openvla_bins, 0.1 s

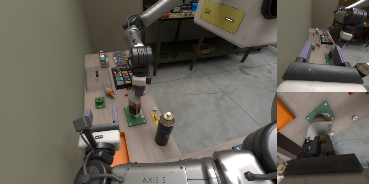R 5 -4 607, -2 73 69, 13 -68 72, 17. L -106 67 395, -15 -68 72, 99 -9 13, 62. Base. Camera 591, 3 -73 -69

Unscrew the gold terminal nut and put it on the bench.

128 128 128 128 129 129 0 128 128 128 128 128 128 168 128 128 128
